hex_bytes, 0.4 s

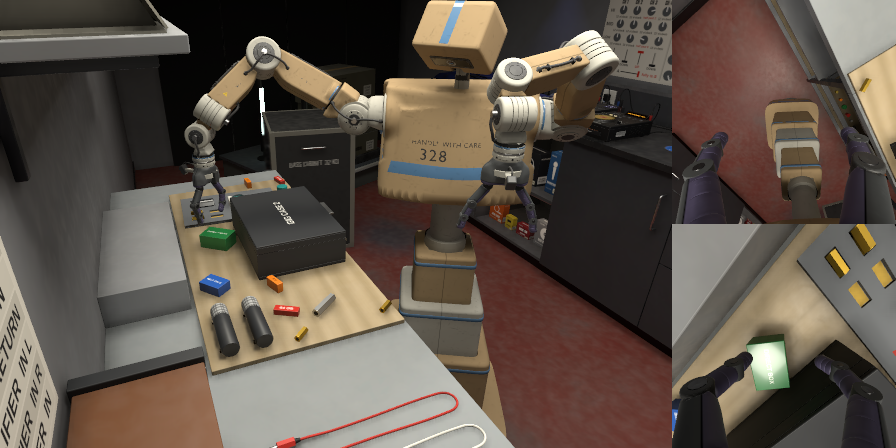R -367 588 1258, -1 100 1, 45 0 89, 72, tips 0 -45 146, 0 44 146. L 340 457 913, 0 100 0, -99 0 14, 126, tips 0 75 146, 0 -74 147. Base. Camera 686, 0 45 90, 100 1 0

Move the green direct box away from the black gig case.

6A371B7C77FA81E6736BC800800800800800800800800800800800800000800800800800800800800800800
